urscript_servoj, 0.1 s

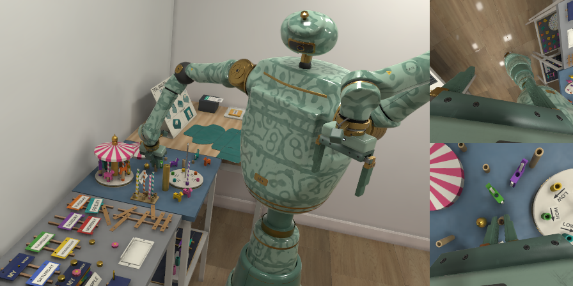R joints 32 81 -90 80 92 -58 -4, 149 -618 35, -32 -19 -93, -49 87 0, 13. L joints 9 140 0 125 161 -83 47, 300 350 502, 0 0 -100, 0 -100 0, 110. Torso joints 467. Base. Camera 1086 779 948, -61 -67 -42, -76 64 11
servoj([0.5546, 1.4068, -1.5668, 1.3909, 1.6039, -1.0087, -0.0699]) # right
rq_move(225) # right
servoj([0.1586, 2.4456, 0.0035, 2.1834, 2.8138, -1.4491, 0.8235]) # left
rq_move(0) # left
set_torso([0.467])
set_base([0.000, 0.000, 0.0000])

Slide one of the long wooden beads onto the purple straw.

servoj([0.5592, 1.4214, -1.5616, 1.4020, 1.6237, -1.0193, -0.0813]) # right
rq_move(231) # right
set_base([0.000, 0.000, 0.0001])
